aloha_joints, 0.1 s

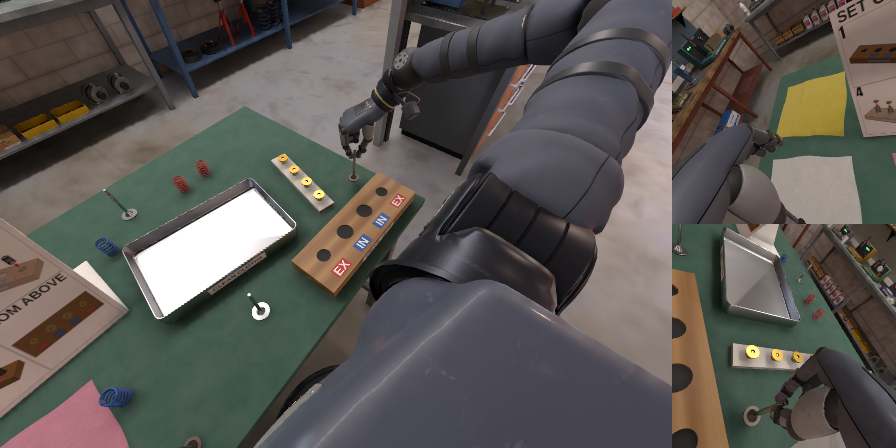R joints 7 107 -36 97 -32 42 103, 408 -500 113, 0 -1 -100, 71 71 -1, 0, tips 15 38 124, 16 55 126, 6 45 65, -10 42 57, -22 41 52. L joints 76 112 -69 119 73 -68 47, 370 560 241, 0 0 -100, -82 -57 0, 96, tips 15 12 123, 21 -106 124, 4 -106 125, -13 -107 122, -28 -104 102. Torso joints 724. Base. Head -50 55. Camera 97 -55 574, 37 -44 -82, -77 -64 0
[1.328, 1.960, -1.197, 2.080, 1.267, -1.190, 0.821, 1.00, 0.015, 0.012, 0.123, 0.021, -0.106, 0.124, 0.004, -0.106, 0.125, -0.013, -0.107, 0.122, -0.028, -0.104, 0.102, 0.115, 1.867, -0.636, 1.687, -0.561, 0.730, 1.800, 0.00, 0.015, 0.038, 0.124, 0.016, 0.055, 0.126, 0.006, 0.045, 0.065, -0.010, 0.042, 0.057, -0.022, 0.041, 0.052, 0.724, 0.000, 0.000, 0.000, -0.872, 0.959]

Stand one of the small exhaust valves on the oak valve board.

[1.328, 1.960, -1.197, 2.080, 1.267, -1.190, 0.821, 1.00, 0.015, 0.012, 0.123, 0.021, -0.106, 0.124, 0.004, -0.106, 0.125, -0.013, -0.107, 0.122, -0.028, -0.104, 0.102, 0.145, 1.908, -0.648, 1.698, -0.529, 0.759, 1.802, 0.00, 0.016, 0.044, 0.122, 0.017, 0.049, 0.123, 0.006, 0.045, 0.065, -0.011, 0.042, 0.057, -0.021, 0.041, 0.052, 0.724, 0.000, 0.000, 0.000, -0.871, 0.959]
